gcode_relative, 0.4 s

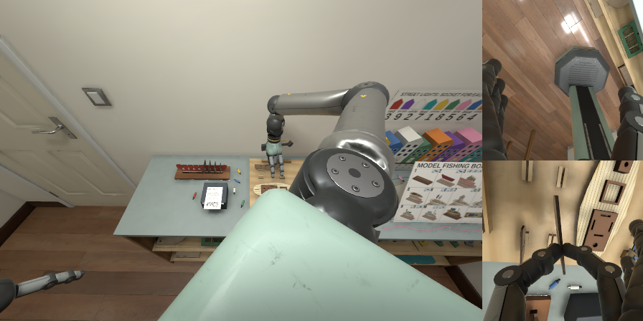R 318 -576 125, -13 10 -99, -78 60 17, 0, tips 0 -9 144, 23 79 144, 0 5 146, -23 77 145. L 432 222 303, 0 0 -100, 0 -100 0, 126, tips 0 76 145, 23 -74 147, 0 -74 147, -23 -74 147. Base. Head -51 49. Camera 103 -63 764, 41 -51 -75, -78 -63 0

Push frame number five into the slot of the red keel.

T1 G91 G1 X69.0 Y50.7 Z22.8 A0.2 B0.1 C16.2 S0.0
